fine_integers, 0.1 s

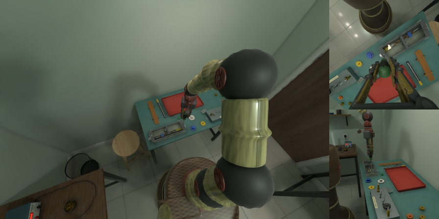R 484 -38 968, -1 0 -100, 32 95 0, 31. Base. Camera 46 181 1745, 55 -8 -83, -15 -99 0
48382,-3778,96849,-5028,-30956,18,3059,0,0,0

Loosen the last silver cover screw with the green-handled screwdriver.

48659,-3392,96851,-13117,-28475,-19,0,-6,-3,1
